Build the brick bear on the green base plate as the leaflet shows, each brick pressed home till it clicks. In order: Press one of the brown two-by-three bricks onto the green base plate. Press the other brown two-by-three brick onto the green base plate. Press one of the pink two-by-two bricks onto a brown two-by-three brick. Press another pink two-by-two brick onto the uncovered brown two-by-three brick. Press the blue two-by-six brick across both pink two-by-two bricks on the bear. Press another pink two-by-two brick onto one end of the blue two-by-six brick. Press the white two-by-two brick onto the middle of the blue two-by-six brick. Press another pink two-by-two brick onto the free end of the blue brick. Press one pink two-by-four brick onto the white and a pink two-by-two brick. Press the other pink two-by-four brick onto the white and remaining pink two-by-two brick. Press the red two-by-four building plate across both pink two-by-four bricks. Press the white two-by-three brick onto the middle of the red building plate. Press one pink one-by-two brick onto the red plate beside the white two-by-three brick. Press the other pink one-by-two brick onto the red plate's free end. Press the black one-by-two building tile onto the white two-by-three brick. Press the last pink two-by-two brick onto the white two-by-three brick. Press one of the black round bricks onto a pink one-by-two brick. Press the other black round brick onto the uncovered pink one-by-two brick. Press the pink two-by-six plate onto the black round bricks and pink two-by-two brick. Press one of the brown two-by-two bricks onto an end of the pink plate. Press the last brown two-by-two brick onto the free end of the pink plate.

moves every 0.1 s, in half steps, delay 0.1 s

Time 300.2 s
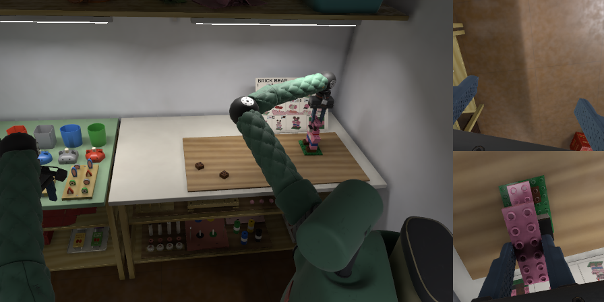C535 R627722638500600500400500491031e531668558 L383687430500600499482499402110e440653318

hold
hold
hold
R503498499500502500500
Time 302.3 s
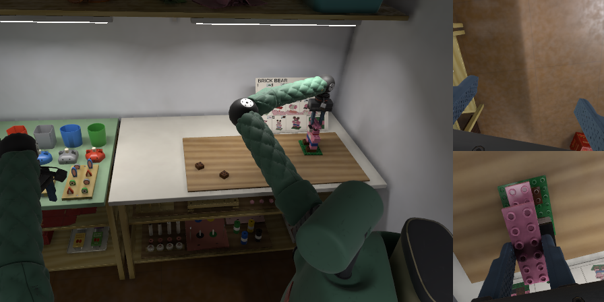C535 R627726638500600501400500491031e531670559 L383687430500600500482500402110e440653319

R503498499
hold
hold
R501488492
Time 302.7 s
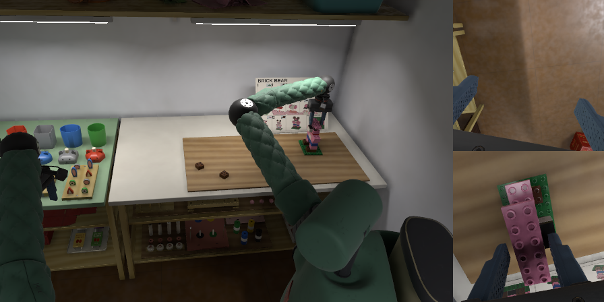C535 R627726639500600500400500491045e531670559 L384687431500600499482499402110e440653318

R500476494
R499464497499500502505
R491458494499498502500e492488493
R478456485500496500500e476484484
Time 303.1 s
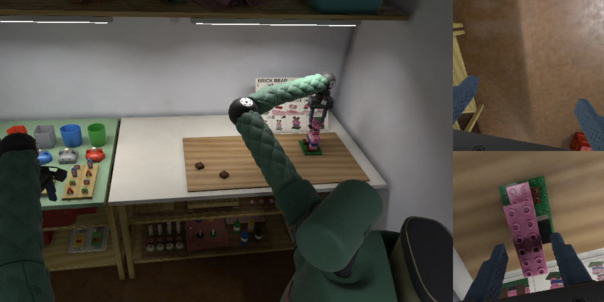C535 R626721638500600500400500491050e530669559 L383687430500600499482500402110e440653318

R453464468500492500500e446486468
R428478454500488500500e425490455
R411494447500484500500
R408504446500484500500
